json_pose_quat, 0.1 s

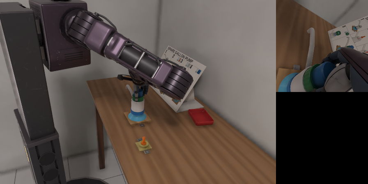R 351 -56 129, -1 0 -100, 73 68 -1, 47, tips 13 9 105, 19 69 105, 3 68 105, -11 61 102, -23 64 92. Base. Camera -197 -795 637, 53 71 -47, 81 -58 3
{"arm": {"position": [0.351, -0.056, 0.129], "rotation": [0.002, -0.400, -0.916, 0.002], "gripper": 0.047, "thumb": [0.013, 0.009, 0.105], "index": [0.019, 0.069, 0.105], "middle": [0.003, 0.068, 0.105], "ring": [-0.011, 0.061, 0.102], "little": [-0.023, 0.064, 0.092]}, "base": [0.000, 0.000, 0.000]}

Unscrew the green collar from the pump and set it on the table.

{"arm": {"position": [0.351, -0.056, 0.130], "rotation": [0.003, -0.370, -0.929, 0.002], "gripper": 0.032, "thumb": [0.016, 0.050, 0.093], "index": [0.017, 0.042, 0.098], "middle": [0.004, 0.053, 0.101], "ring": [-0.011, 0.059, 0.101], "little": [-0.023, 0.065, 0.092]}}
